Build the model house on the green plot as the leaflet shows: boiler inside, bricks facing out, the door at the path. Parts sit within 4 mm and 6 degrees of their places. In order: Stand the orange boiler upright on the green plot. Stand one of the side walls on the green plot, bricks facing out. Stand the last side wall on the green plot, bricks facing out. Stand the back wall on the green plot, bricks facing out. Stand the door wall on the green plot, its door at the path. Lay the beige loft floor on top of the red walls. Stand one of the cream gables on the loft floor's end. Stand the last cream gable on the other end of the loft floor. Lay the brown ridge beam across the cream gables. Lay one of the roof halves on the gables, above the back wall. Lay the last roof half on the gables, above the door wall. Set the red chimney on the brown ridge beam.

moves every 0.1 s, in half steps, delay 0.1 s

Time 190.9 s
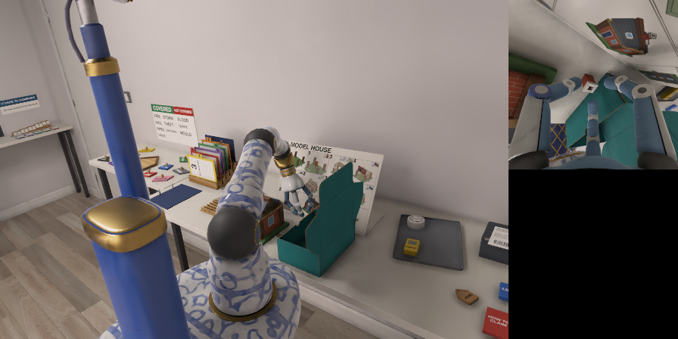C523 R530672547523594474575466443040t500471647i524514647m475514647e497584490

R504520462
R503528468
R501534482500498500500
R500534493
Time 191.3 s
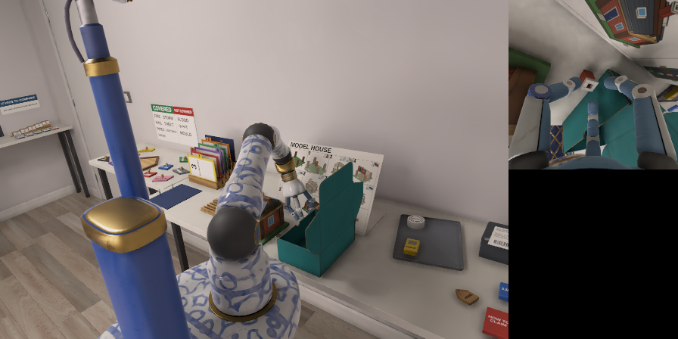C523 R531677541523594475575466444040t500471647i524514647m475514647e497580488

R500526497
R500514500
hold
hold
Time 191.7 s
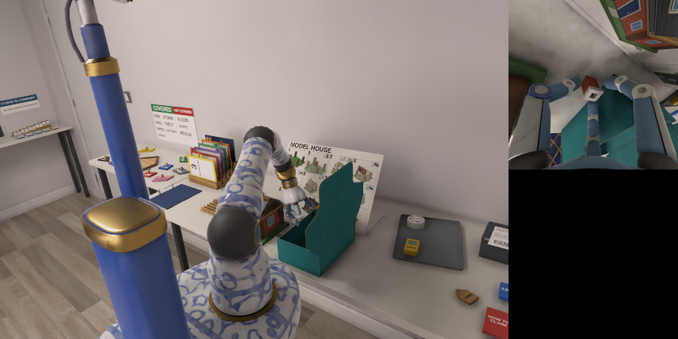C523 R531682540524594475576466444040t500471647i524514647m475514647e497582489

Rt500503500i497498500m503499500
Rt500509500i492496500m508496500
Rt500505499i497498499m504498499
Rt500505498i494496497m507496497
Rt500502500i498499500m502499500
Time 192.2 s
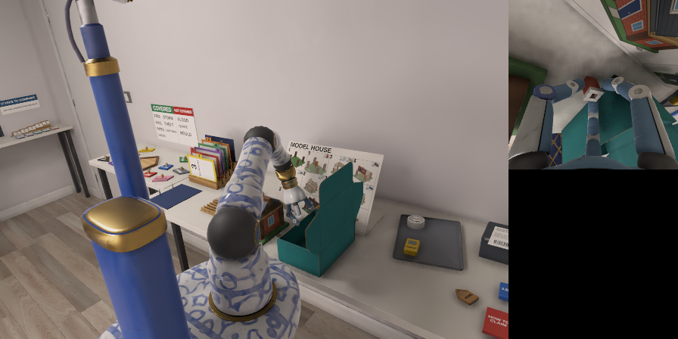C523 R531681540524594475576466444028t500478646i519511646m481511646e497582489

Rt500503501i497499501
Ri502502501m498501501
Rt500501500i498499499m502499499
Rt500504497i493496496m508496496
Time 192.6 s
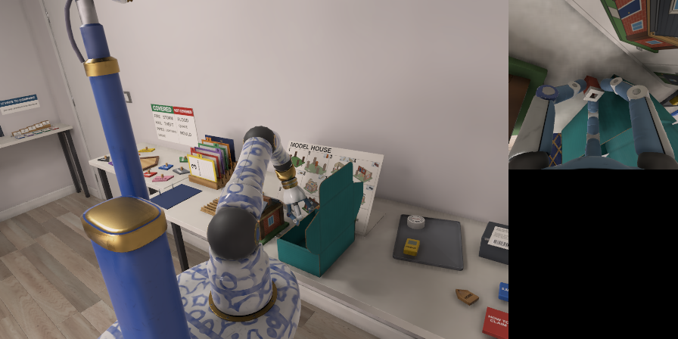C523 R531681540524594475576466444026t500481647i519511647m481511647e497582489

Rt500509496i486492494m514492494
R500498500t500510495i486492493m515492493
R500484503t500509497e508490494
R500468507t500505498i487496495e510486493
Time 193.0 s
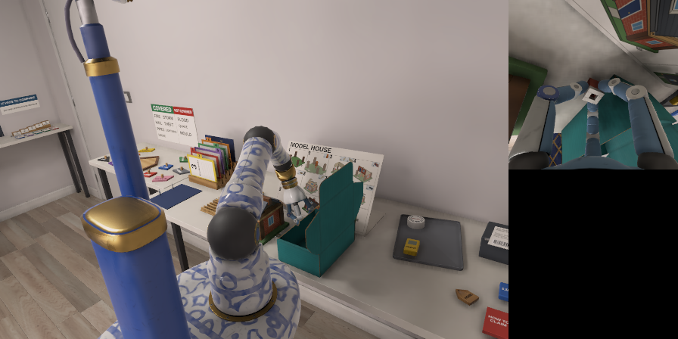C523 R531681540524594475576466444015t500486644i516506645m485507645e498581489

R499460518m513497495e499496498
R498460527t500502499i486498494m513497494
R498468527m514497494
R499480518m514498494
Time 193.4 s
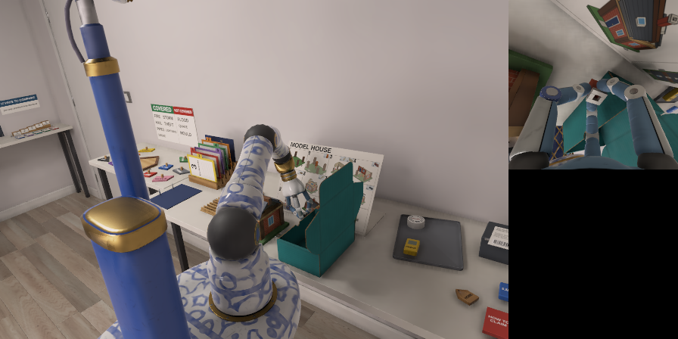C523 R530672545523594475576466444014t500488643i515506645m485506645e498581489

R499490508t500501500i486498494
Ri485499494m515498494
hold
hold
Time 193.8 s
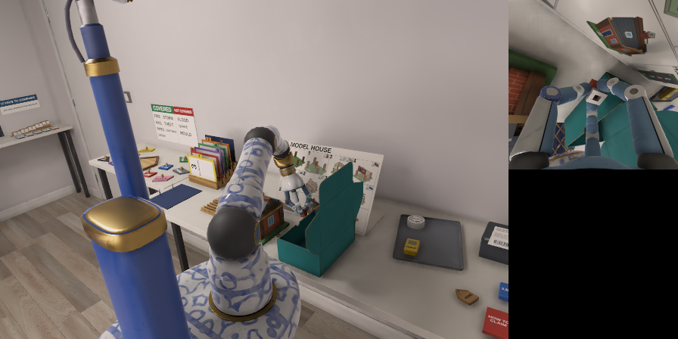C523 R530671546524594475576466444014t500488644i515507645m485506645e497582489

R496474505503500500500
R491444512504502502500t500503498i488495494m512495494
R476426525506504505500
R462422536508504507500
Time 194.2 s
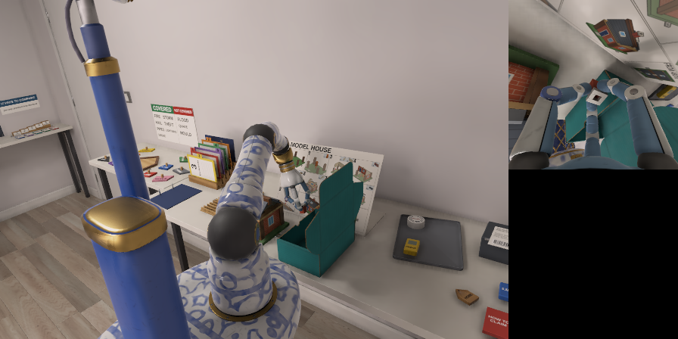C523 R528661549522595478576469442013t500489643i515506645m484506645e497578488

R446424538508504504500t500502499i488497494m513497494
R433426535508504504500
R424432529508502507500
R423436520508502507500i488497495
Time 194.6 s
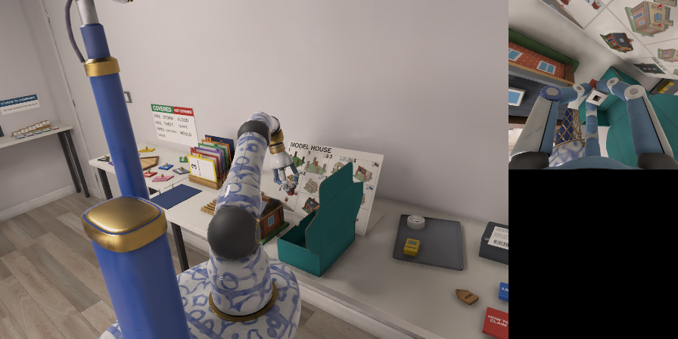C523 R514645557517597483575476439013t500488643i515506645m484505645e491576488

R418440511508504507500
R414444502508504507500
R412452489509504506500
R412464479509504506500
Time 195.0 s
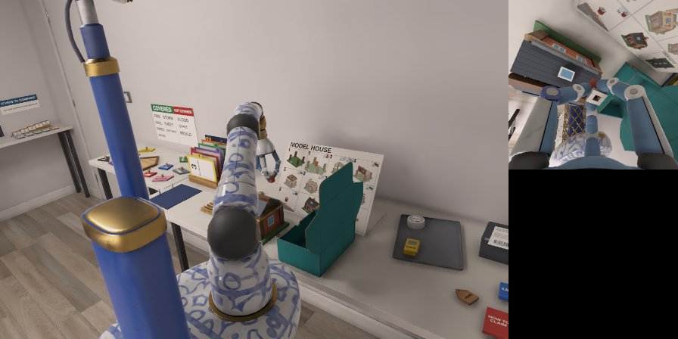C523 R495633558513599489575483436013t500489643i515506645m484505645e484565484

R427492469508504507500
R447522469505504506500
R472532479
R490526490501500502500m513498494
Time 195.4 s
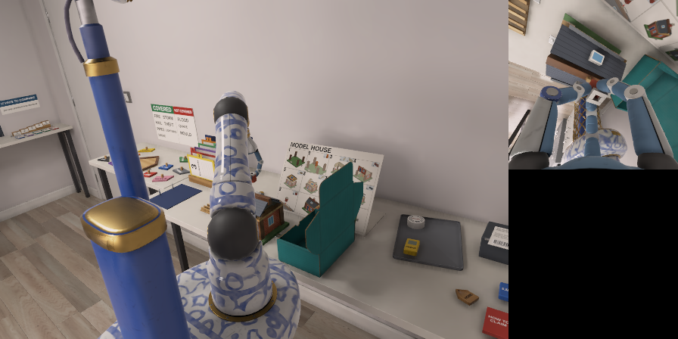C523 R483635553509599493573488433013t500489643i515506645m484505645e479556478

R499514498i487498494
hold
hold
hold
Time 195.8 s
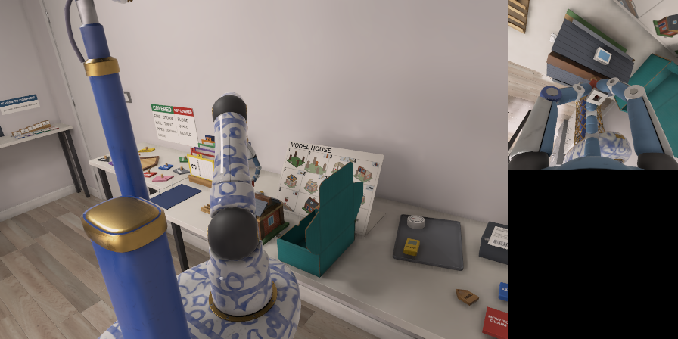C523 R483637553509599493574489433013t500489643i515506645m485505645e479556478

R500508497500498500500
R502518496500496503500
R502516496
R502510499e508502501
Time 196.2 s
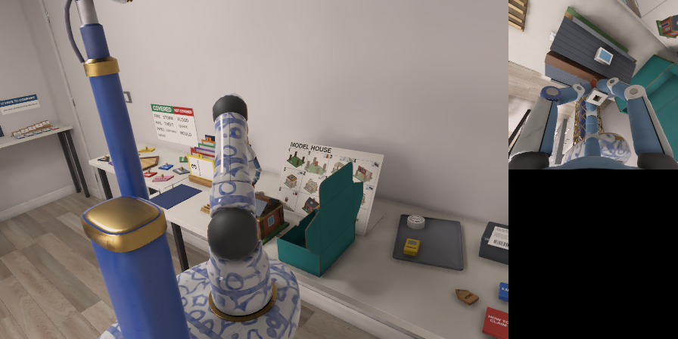C523 R483640552508599493575490435013t500489643i515506645m485505645e480556479

R500510500m513499494e507504502
R500514500e502504503
R500516500e500504503
R499514498m513499495e501504502
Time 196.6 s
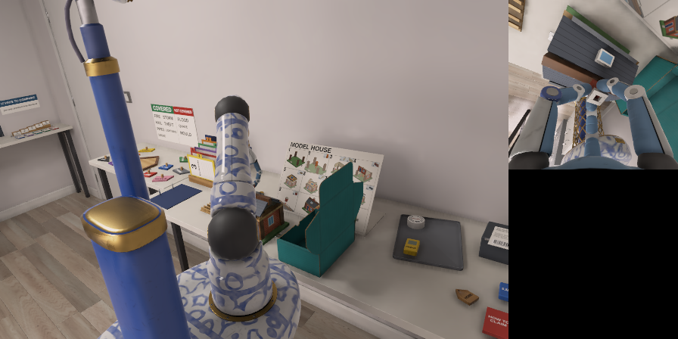C523 R483643552508599493575490435013t500489643i515506645m485506645e481557479

hold
Ri486498494
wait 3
Rm514499494
R500502500
Rt500501500
hold
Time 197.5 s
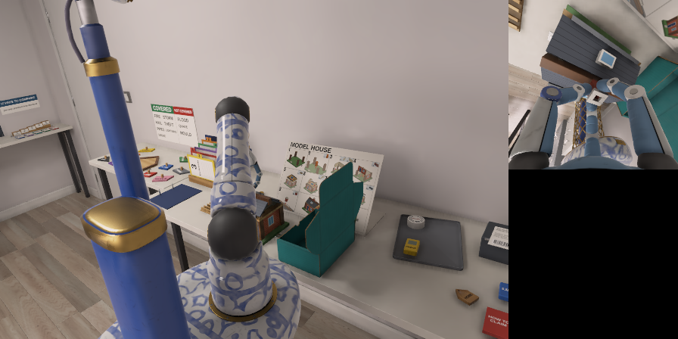C523 R483644552508599493575490435015t500489643i516506645m483506645e481557479

hold
Ri493499497m507499497
Rt500500499i499500500m501500500
Rt500499500i501500500m499501500
Rt500498500i501501500m499501500
Rt500497500i501501500m498501500
Rt500497500i502502500m498502500
Rt500490502i506506501m494505501
Rt500489503m495505501
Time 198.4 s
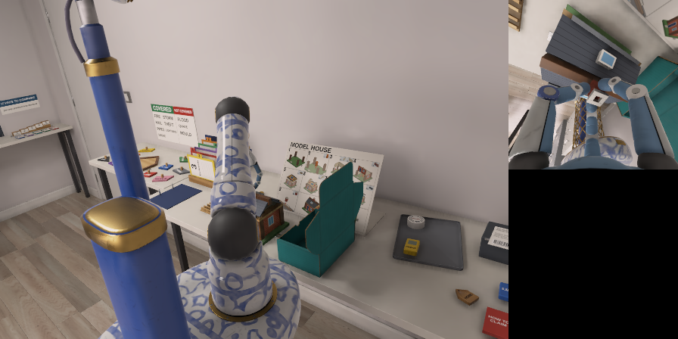C523 R483644552508599493575490435026t500482644i520510646m480509646e481557479

Rt500490503m496505501
hold
R497486500t500497501i501501500
R496462501i500501500
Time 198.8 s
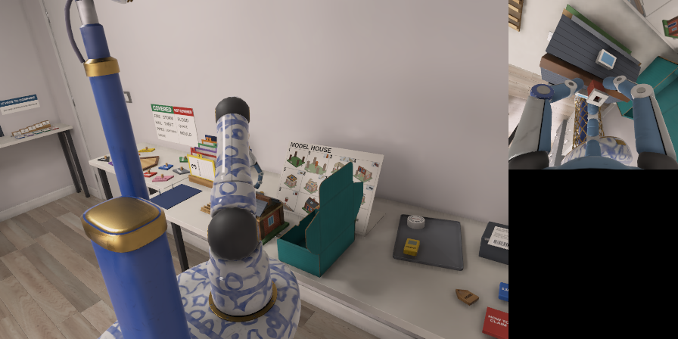C523 R483643552508599493575490435036t500474646i523512646m477513646e481557479

R497442490t500496500i503503500m497502500
R499436468
R499438448t500495500i505503500m495503500
R498440437t500495500m496503500
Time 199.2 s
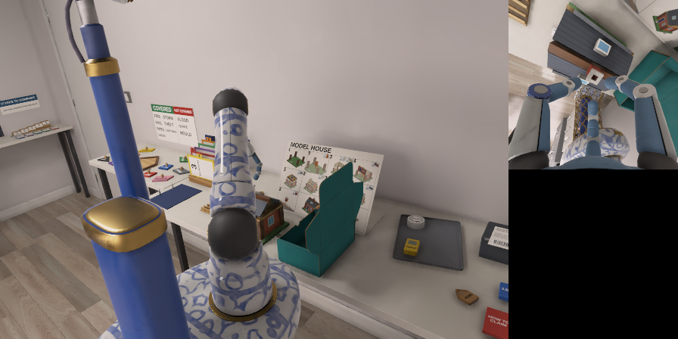C523 R482629544508599494575490435045t500469646i527515646m473515646e481548472

R500444433t500495500i504502500m496503500
R501448434t500495500i505503500m495503500
R501458447t500495500
R501472464m497502500
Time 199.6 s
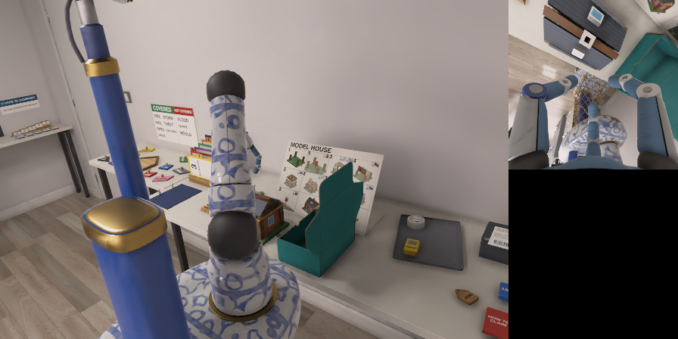C523 R482620533508599494575490435056t500464646i531518646m469518646e481536459

R500486480i502501500m498501500
R500494493
hold
R500500500
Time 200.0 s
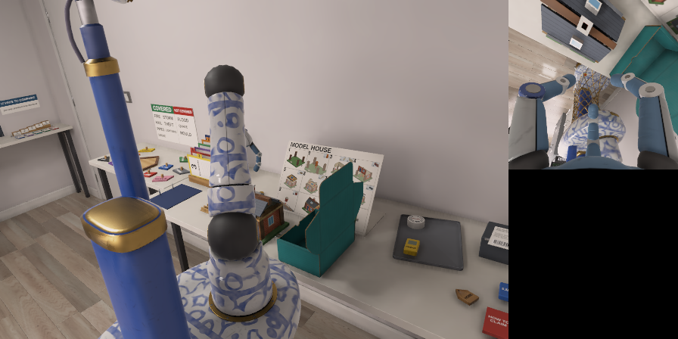C523 R482618530508599493575489435060t500462646i533519646m467519646e481535456

hold
hold
hold
hold
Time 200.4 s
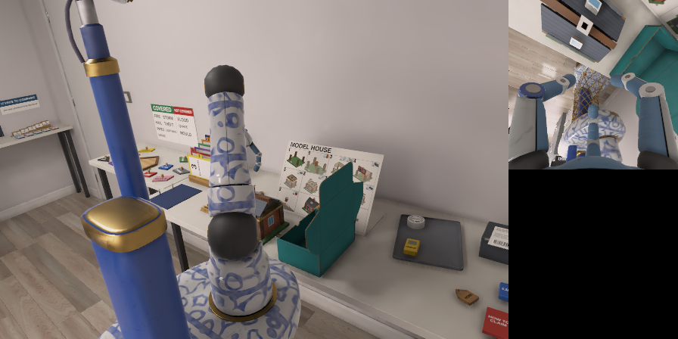C523 R482618530508599493575489435060t500462646i533519646m467519646e481535456

hold
hold
hold
hold
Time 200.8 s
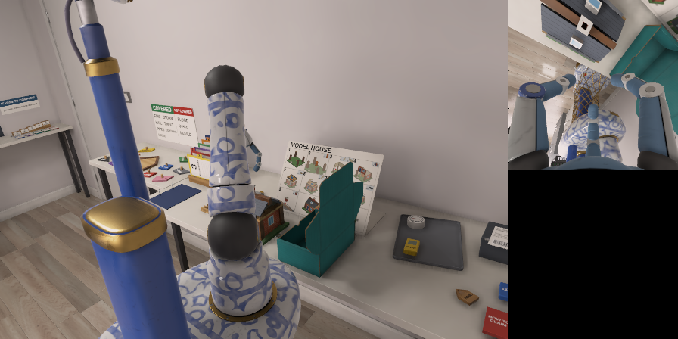C523 R482618530508599493575489435060t500462646i533519646m467519646e481535456

done
